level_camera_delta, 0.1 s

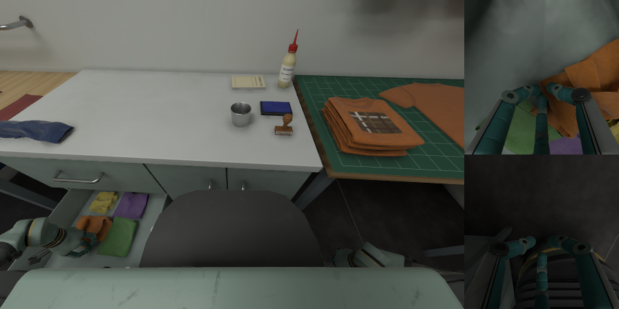R 418 783 36, 0 100 0, -50 0 -87, 24, tips 0 -20 147, 18 10 146, -17 10 147. L -601 744 102, -1 100 0, -96 -1 30, 9, tips 0 18 148, 8 -5 147, -9 -5 147. Base. Head 0 52. Camera 762, 0 79 62, 100 0 0

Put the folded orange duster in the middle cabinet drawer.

R500500500500500500499t500500500i501501500m500500500 L501502499500500499495t500491498i500500500m499500500 B500500500
